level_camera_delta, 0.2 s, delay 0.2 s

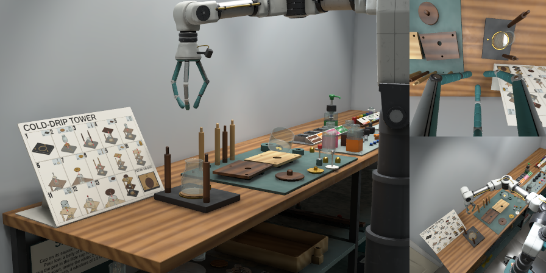R -54 247 1834, 0 100 -1, -91 -1 -41, 34, tips 0 -23 199, 20 12 199, -20 12 199. Base. Camera 518, 0 19 98, 100 0 0

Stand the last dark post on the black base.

R545529602500500500501t500500500i500500500m500500500 B500500500
